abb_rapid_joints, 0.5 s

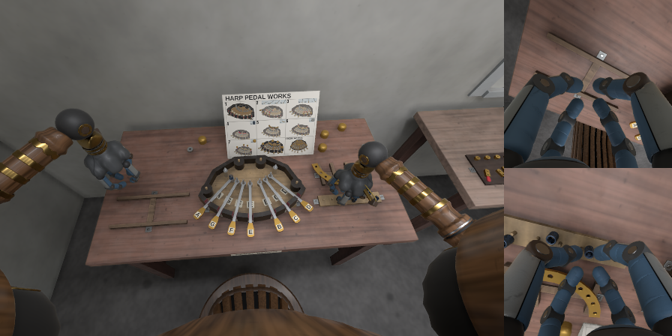R joints 92 50 -111 112 46 -89 -32, 486 -408 63, -1 1 -100, 50 87 0, 29, tips 0 -24 179, 24 0 179, 0 24 179, -24 0 179. L joints 80 65 -100 114 -117 92 18, 552 422 198, 0 0 -100, 96 -29 0, 27, tips 0 23 179, 23 0 179, 0 -23 178, -24 0 179. Torso joints 524. Base. Head -4 58. Camera 103 -5 934, 53 -4 -85, -8 -100 0
T_ROB_R: MoveAbsJ [92.1,50.3,-111.2,111.9,46.2,-88.9,-32.0], vmax, fine, tool0;
T_ROB_R: g_MoveTo 28.6;
T_ROB_R: Set_thumb [0.0,-24.4,179.0];
T_ROB_R: Set_index [24.4,0.3,178.6];
T_ROB_R: Set_middle [-0.3,23.8,178.9];
T_ROB_R: Set_ring [-24.1,0.1,178.9];
T_ROB_L: MoveAbsJ [80.0,65.3,-99.6,113.7,-116.5,91.6,18.5], vmax, fine, tool0;
T_ROB_L: g_MoveTo 27.0;
T_ROB_L: Set_thumb [0.0,23.5,178.6];
T_ROB_L: Set_index [23.3,0.0,178.8];
T_ROB_L: Set_middle [0.1,-23.2,178.4];
T_ROB_L: Set_ring [-23.8,0.4,178.7];
Set_torso [523.8];
Set_base [0.0,0.0,0.0];
Set_head [-4.4,58.1];

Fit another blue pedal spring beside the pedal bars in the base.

T_ROB_R: MoveAbsJ [92.2,50.1,-111.7,111.6,45.5,-88.4,-32.0], vmax, fine, tool0;
T_ROB_R: g_MoveTo 28.7;
T_ROB_R: Set_thumb [0.0,-24.5,179.0];
T_ROB_R: Set_index [24.5,0.3,178.6];
T_ROB_R: Set_middle [-0.2,23.9,178.9];
T_ROB_R: Set_ring [-23.6,0.1,179.0];
T_ROB_L: g_MoveTo 27.5;
T_ROB_L: Set_thumb [0.0,22.9,178.1];
T_ROB_L: Set_index [22.9,-0.3,178.2];
T_ROB_L: Set_middle [0.0,-23.5,178.6];
T_ROB_L: Set_ring [-23.3,0.3,178.8];
